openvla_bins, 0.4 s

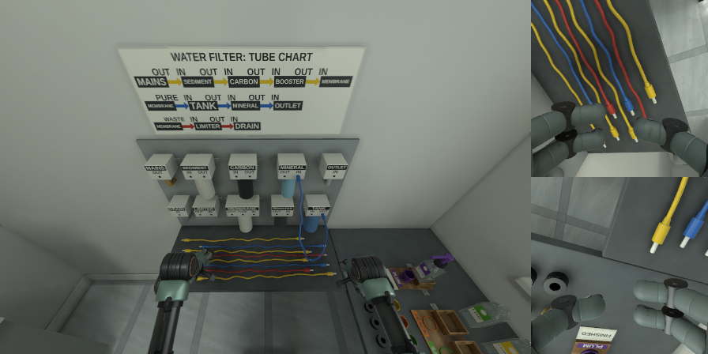R 341 410 709, 16 59 79, -40 -69 60, 22, tips 0 -20 129, 12 19 131, -12 19 131. L -242 343 676, -6 46 89, -45 78 -43, 21, tips 0 20 130, 12 -19 130, -12 -19 130. Base. Head 0 41. Camera 861, 0 -76 -66

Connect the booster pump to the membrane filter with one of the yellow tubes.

145 144 152 115 162 157 44 128 128 128 128 128 128 128 128 128 94 166 164 97 86 104 43 128 128 128 128 128 128 128 128 128 128 128 128 128 128
